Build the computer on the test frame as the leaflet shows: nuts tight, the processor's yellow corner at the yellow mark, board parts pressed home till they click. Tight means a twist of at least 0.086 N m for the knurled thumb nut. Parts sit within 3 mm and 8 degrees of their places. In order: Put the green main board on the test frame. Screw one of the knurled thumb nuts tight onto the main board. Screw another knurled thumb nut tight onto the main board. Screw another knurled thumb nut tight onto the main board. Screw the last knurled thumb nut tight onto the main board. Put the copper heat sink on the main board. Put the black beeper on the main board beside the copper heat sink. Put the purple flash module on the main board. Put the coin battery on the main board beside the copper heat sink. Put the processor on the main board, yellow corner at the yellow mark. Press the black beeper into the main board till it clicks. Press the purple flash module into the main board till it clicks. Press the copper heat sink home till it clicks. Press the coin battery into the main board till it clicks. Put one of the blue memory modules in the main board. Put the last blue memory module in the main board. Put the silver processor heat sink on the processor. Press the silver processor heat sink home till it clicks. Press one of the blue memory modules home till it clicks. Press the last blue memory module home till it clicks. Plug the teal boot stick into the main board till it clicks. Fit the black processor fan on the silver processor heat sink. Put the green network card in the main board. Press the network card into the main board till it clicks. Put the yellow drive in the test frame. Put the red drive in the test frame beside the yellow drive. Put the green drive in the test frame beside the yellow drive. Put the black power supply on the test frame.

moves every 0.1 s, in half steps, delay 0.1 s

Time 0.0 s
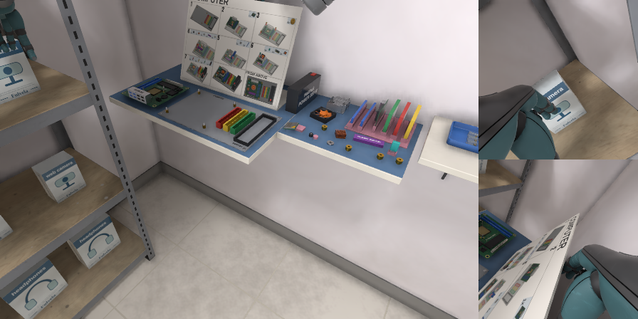C540 R511560509499600500418499557096t515488623i521606624m504606625r487607622e541521410 L367562432499600500582501442096t515512623i521394624m504394625r487393622e370533329

hold
L507512498
L520532495
L534558488
L545578485
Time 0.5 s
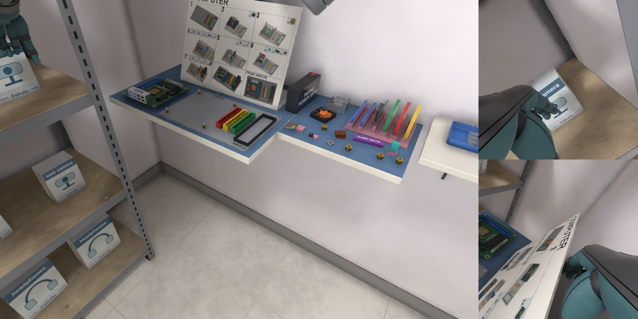C540 R511560509499600500418499557096t515488623i521606624m504606625r487607622e541521410 L371569431499600500582501442096t515512623i521394624m504394625r487393622e372534327

L550592482
L555594479e530518479
L555594473
L550592466
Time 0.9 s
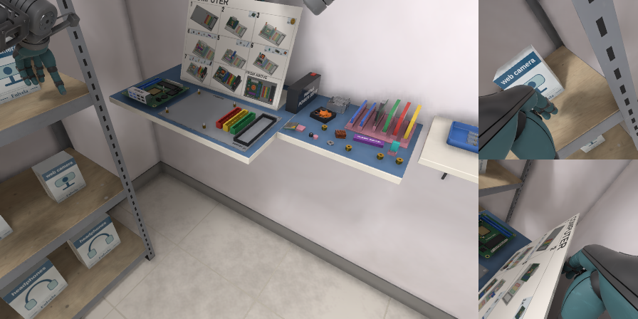C540 R511560509500600500418499557096t515488623i521606624m504606625r487607622e541521410 L381588427499600500582501442096t515512623i521394624m504394625r487393622e379539323

L551590457500498500500
L548586453500494500500
L545582446500490500500e531512469
L543580439500488500500e529510468
